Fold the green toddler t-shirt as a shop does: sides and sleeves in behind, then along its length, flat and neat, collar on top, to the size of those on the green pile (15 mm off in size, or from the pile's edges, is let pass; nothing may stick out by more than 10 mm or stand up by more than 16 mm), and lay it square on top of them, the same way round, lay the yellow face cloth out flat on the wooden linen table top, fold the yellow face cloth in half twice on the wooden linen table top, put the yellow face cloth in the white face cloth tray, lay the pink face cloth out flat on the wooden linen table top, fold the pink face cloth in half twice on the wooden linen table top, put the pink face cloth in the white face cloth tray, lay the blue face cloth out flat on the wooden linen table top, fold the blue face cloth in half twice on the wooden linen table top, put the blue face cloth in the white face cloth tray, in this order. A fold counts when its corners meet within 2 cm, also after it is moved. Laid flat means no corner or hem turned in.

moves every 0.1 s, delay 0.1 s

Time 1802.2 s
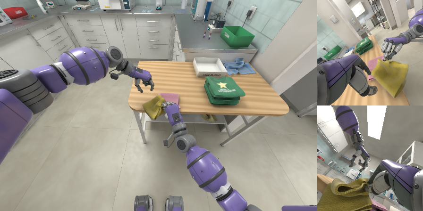C551 R502611341469543585486410540000t516538625i517552626m506545563r490543556e558603227 L478599358510599501401510486024t515480624i515426625m506457574r490460566e412543295 E500552

R499493509495500498500
R498493509496500498500
R498494509495500498500
R499494508495500498500
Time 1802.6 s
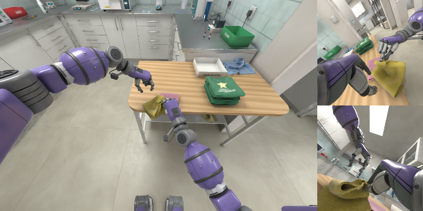C551 R501608345470550581483414547000t516538625i517552626m506545563r490543556e549605226 L478599358510599501401510486024t515480624i515426625m506457574r490460566e412543295 E500552

R499496506496500498500
R500497503496500499500
R501499501496500499500
R503501497497500499500
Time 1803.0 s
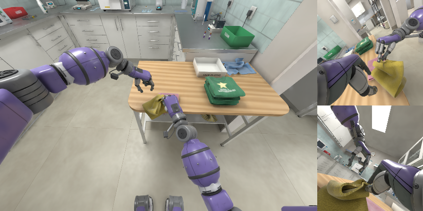C551 R501607346471556578481417553000t516538625i517552626m506545563r490543556e542605226 L478599358510599501401510486024t515480624i515426625m506457574r490460566e412543295 E500552

R505504494498499499500
R506506491498499499500
R507507491498499499500
R506507492499499500500
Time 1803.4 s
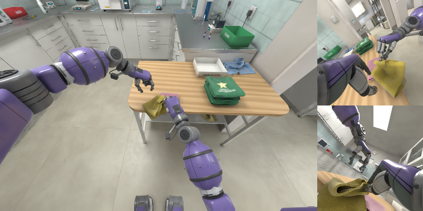C551 R503609343471558576480419555000t516538625i517552626m506545563r490543556e543605224 L477599358510599501401510486024t515480624i515426625m506457574r490460566e412543295 E500552

R505506493
R504507493
R503506494501499500500
R503506494
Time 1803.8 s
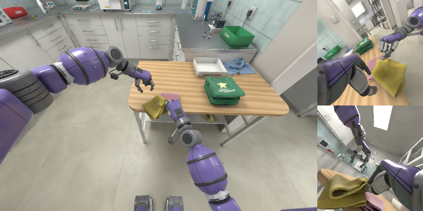C551 R505611340471558576479419555000t516538625i517552626m506545563r490543556e548604222 L478599358510599501401510486024t515480624i515426625m506457574r490460566e412543295 E500552

R503506495
R502506496
R501505497500499500500
hold
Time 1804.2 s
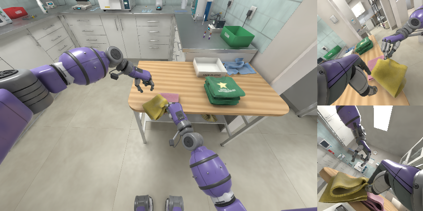C551 R506613339470558576479418554000t516538625i517552626m506545563r490543556e553604221 L478599358510599501401510486024t515480624i515426625m506457574r490460566e412543295 E500552

R501501499
hold
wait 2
Rt500509497i501493497m500500502r500499502
R499500501t500504499i500499499m500499507r500499505
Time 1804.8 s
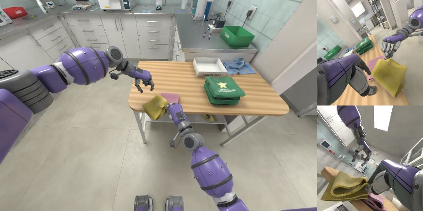C551 R506614338469558576478418554000t516538625i517552626m506545563r490543556e555604221 L478599358510599501401510486024t515480624i515426625m506457574r490460566e412543295 E500552

Rt499500499i499503499m500499507r500498509
Ri499503500m500500506r500498508
Rm500500506r500499505
Rt500498500i499503500m500499504
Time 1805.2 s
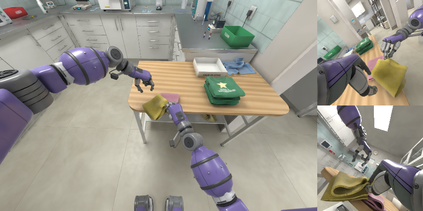C551 R506614338469558576478418554000t515538624i516556625m506544570r490540564e555604221 L478599358510599501401510486024t515480624i515426625m506457574r490460566e412543295 E500552

Ri500502500m500500502
Rt500497500i500502500
R499499501i500502500
Rt500498500i499502500
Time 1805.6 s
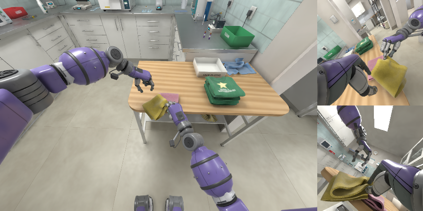C551 R506614338469558576478418554000t515536624i516558626m506544574r490540566e555604221 L478599358510599501401510486024t515480624i515426625m506457574r490460566e412543295 E500552

Rt500498500i499503500
R500500501t500498500
hold
Rt501498500i500502500
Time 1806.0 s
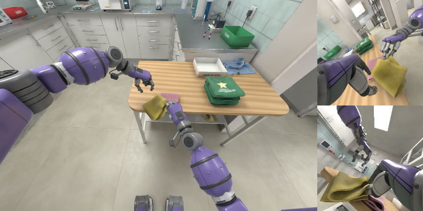C551 R505614339469558576478418554004t515533624i515561626m506544574r490540566e554604221 L478599358510599501401510486024t515480624i515426625m506457574r490460566e412543295 E500552

R501500497
R502500494t500498500i500502500
R503501493t500498500i500503500
R503502493t500498500
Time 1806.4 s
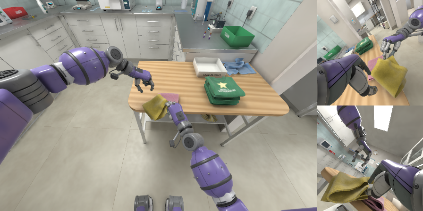C551 R506614338469558576478418554007t515531624i516562626m506544574r490540566e555604220 L478599358510599501401510486024t515480624i515426625m506457574r490460566e412543295 E500552

R503501491t500498500
R503501489t500497500i499502500
R504502488t500498500
R504501488501500501500
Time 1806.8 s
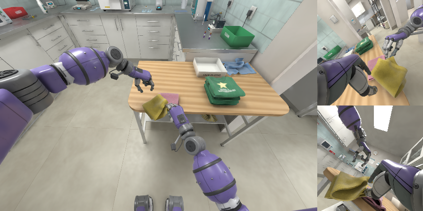C551 R507614333469558576478418554011t515528624i515565625m506544574r490540566e557603216 L478599358510599501401510486024t515480624i515426625m506457574r490460566e412543295 E500552

R504500487i500501500
R504498488502500501500
R504497488502500501500
R504497488503500501500
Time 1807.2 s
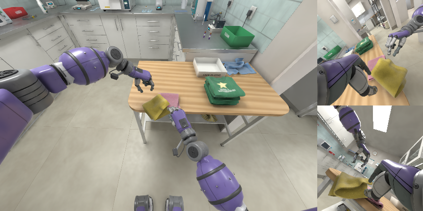C551 R509614329469556576479417552012t515527624i515566625m506544574r490540566e561602213 L478599358510599501401510486024t515480624i515426625m506457574r490460566e412543295 E500552

R504497488503500501500
R504498489
R503498493501500501500
hold
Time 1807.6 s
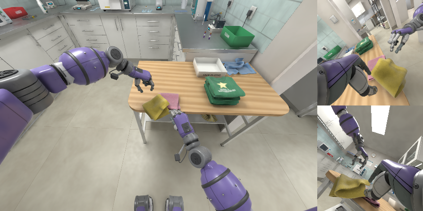C551 R510613324468553578480415550012t515527624i515566625m506544574r490540566e565600210 L478599358510599501401510486024t515480624i515426625m506457574r490460566e412543295 E500552

hold
hold
hold
R497503499504500501500t500499500i500501500e511499508 L500502497500500499500t500499500i500501500
R495505498507500502500t500498500i500502500e518497515 L499505495t500494499i500506499m500500498r500500499
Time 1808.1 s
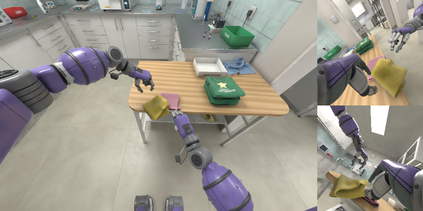C551 R511613324468553579481415549012t515527624i515566625m506544574r490540566e566599209 L478599358510599501401510486024t515480624i515426625m506457574r490460566e412543295 E500552

R495507498508500503500i500502500 L498508493500500498500t500496500i500505500m500499500r500500501
R495506498508499503500t500498500i500503500 L498507493i500502500m500499500r500500501
R495508497508499503500 L498508493500500498500t500494499i501505499m500500499r500500499
R495507497508499503500t500498500 L498507494t500498500i500503500m500500501r499500500
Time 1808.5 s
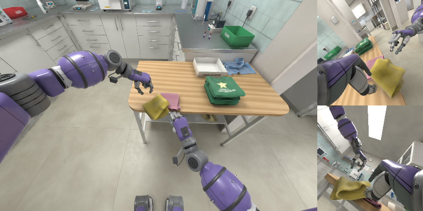C551 R508615323466542584484409539016t515525624i515568625m506544574r490540566e573598217 L477602355512599501402512486018t516476624i515430625m506456574r490460566e409545293 E500552

R495507497508499503500 L498507493500500499500t499497500r500500501
R495506497508499503500t500498500i499502500 L498507493501500499500i499502501m500500501r500500501
R494507498508499504500 L499507493500500498500t500498500i500503500
R494507498508499504500t501498500i500502500 L498507494500500498500t500497500i500504500
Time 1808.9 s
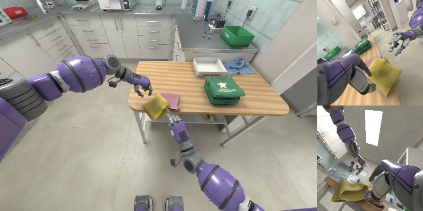C551 R506617322463530588488405528018t515523624i515570625m506544574r490540566e572599222 L476605352514599502402514487013t515472624i515434625m506456574r490460566e406547291 E500552

R494506500508499503500t500498500 L499507494i500505500
R493506502508499503500t500498500i500502500 L498507493500500499500t500497500
R493505504508499503500 L498507493500500499500t500497500i500505500
R493505504508498504500t500498500 L498508493500500498500i501505500e495502496
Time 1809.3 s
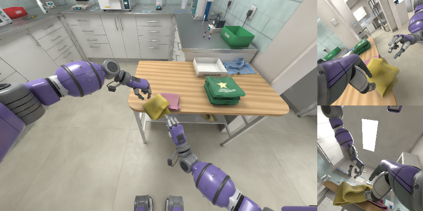C551 R504619322461519590492402518021t515522624i515572626m506544574r490540566e569600226 L476607350516599502402516486007t515470624i515438626m506456574r490460566e405548289 E500552

R494505504508498504500t500499500i500501500 L499508496t500497501i501505500
R494505504507499503500t500498500i500501500 L500508498t500497500i501505500
R493505504507499503500t500499500i500501500 L500509500t500496500i501505500
R493505504507499503500 L500509500t500495500i501505500
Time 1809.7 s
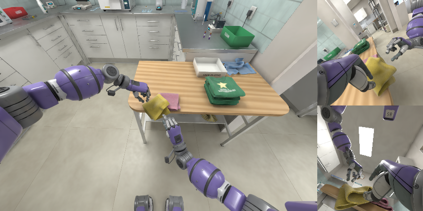C551 R501621323458507591497400506023t515520624i515573626m506544574r490540566e563602233 L475610348518598502403518486001t515466624i516444626m506456574r490460566e404550288 E500552

R494503506505499502500 L500509499
R495500508t500501500 L501508499t500496500i500503499
R495499509i500499500 L500509499t500495500
R496499508 L500509500t500498499i500502499
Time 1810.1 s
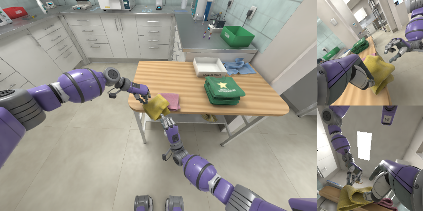C551 R499621326457499590500400499024t515520624i515574626m506544574r490540566e557602238 L476614348518598502403518486000t515462625i517449626m506456574r490460566e404552288 E500552

R496499508 L500507500t500496498i500506498m500500499r500500498
R496499508i500499500 L500505500t500494498i501508498m500500497r500500497
R495499509 L500505500t501490497i502512496r500500497
R495499509 L500505500t501489496i502512495m500500497r500500497
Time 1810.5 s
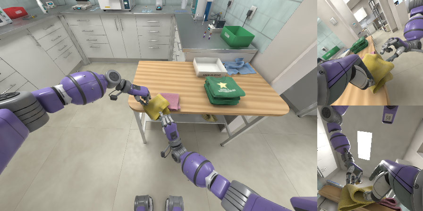C551 R497621329457500590500400499023t515520624i515573626m506544574r490540566e555602241 L476617348518598502403518486000t515461624i517449625m506456573r490460565e405553288 E500552

R496499509t500501500 L500505500t501487496i502512495m500500497r500500497
R496499507 L500504500i502512495m500500497r500500497
R497500505 L500503500m500500497r500500497
R499500502 Lm500500497r500499497
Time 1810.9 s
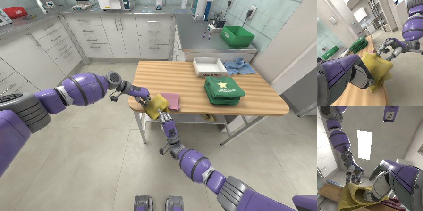C551 R495620332457500590500400499022t515521624i515573626m506544574r490540566e553602244 L475619348518598502403518486000t515460624i517450625m506456569r490460561e406554288 E500552

Lm500500497r500499497
Lm500500497
Lm500500497r500499498
Lm500499498
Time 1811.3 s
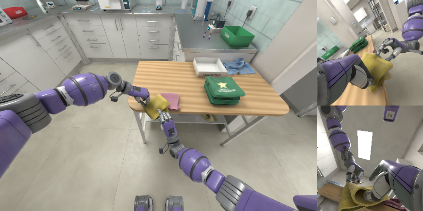C551 R495620333457500590499400500022t515521624i515573626m506544574r490540566e552602244 L475619348518598502403518486000t515460624i517450625m506456565r490459557e406555288 E500552

Lr500499499
Lm500499499r500499500
Lr500499500
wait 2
Ri500499500
R499500501t500501500i500498500
Rt500506499i500493499m500500499r500500499
R499499502499499501500t500504500i500495500m500500501r500500501
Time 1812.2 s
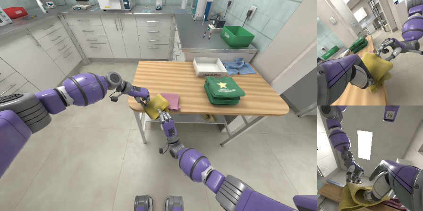C551 R495620333457500590499400500021t515522624i515571626m506544574r490540566e552602244 L475619348518598502403518486000t515460624i517450625m506455563r490457556e406555288 E500552

R499499502t500504500m500500501
R499499502i500497499m499500500r501500500
Rt500500501i500498500m499500500
Rt500499500i500499500
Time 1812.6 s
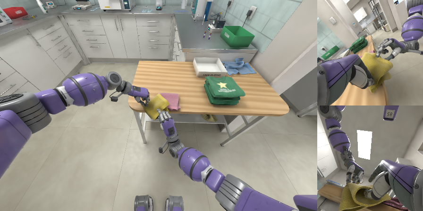C551 R494620334456500590500400500013t515526624i515566625m506544574r490540566e552602245 L475619348518598502403518486000t515460624i517450625m506455563r490457556e406555288 E500552

Rt500504499i500496499m500500499r500500499
Rt500503500i500499500m501500500r499500501
Rt500503500i500498500r499500500
Rt500506499i500495499m500500498r500500498
Rt500501500i500501500m500500501r500500501
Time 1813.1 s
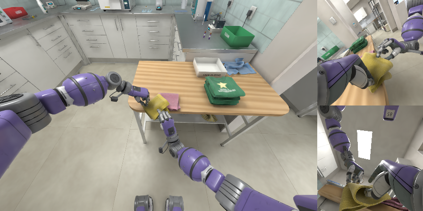C551 R494620334456500590500400500010t515528624i516564625m507543574r490540566e552602245 L475619348518598502403518486000t515460624i517450625m506455563r490457556e406555288 E500552

Rt500503500i500498500m499500500r500500501
R499501500t500499501i500501501m500500502
Rt500501500i500499500
Rt501507498i501494498m500500498r500500497
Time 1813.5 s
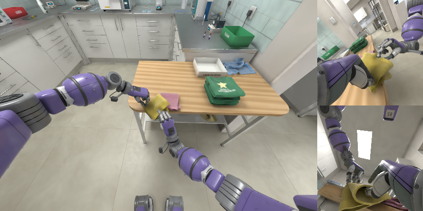C551 R494620334456500590500400500006t515531624i516562625m506543574r490540566e552602245 L475619348518598502403518486000t515460624i517450625m506455563r490457556e406555288 E500552

Rt500499500i499500500m500501500r501500500
Rt499499500m500500501r500500501
R500501501t500501500i500499500m499500500r500500501
Rt500500501i500500501m500500501
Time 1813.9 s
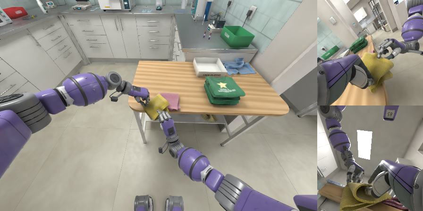C551 R494620334456500590500400500005t515532624i515561625m506544574r490540566e552602245 L475619348518598502403518486000t515460624i517450625m506455563r490457556e406555288 E500552

Rt500501500i500499500m500500499
Rt500505499i500494499m500500498r500500498
Rt499500500i500499500m500500501r500500501
Rt500499500m500500501r500500501
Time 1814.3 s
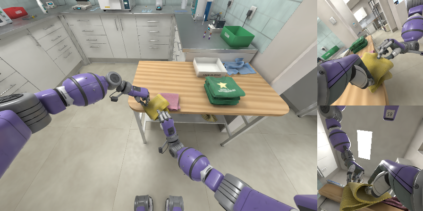C551 R494621334456500590500400500000t515536623i516558625m506544573r490540565e552602245 L475619348518598502403518486000t515460624i517450625m506455563r490457556e406555288 E500552

R500502500t500503499i500497499m500500499r500500499
Rt500503500i500498500m500500501r500500501
R500502500t500502500i500497499m500499500r500500499
R500502500t500498501i500501501m500500501r500500501
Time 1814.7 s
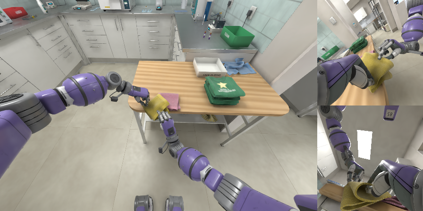C551 R494621334456500590500400500000t515537624i516557625m506543574r490540566e551602246 L475619348518598502403518486000t515460624i517450625m506455563r490457556e406555288 E500552

R500503500t500502501i500497501
hold
Rt500504500i501494500
Rt500506500i501493499
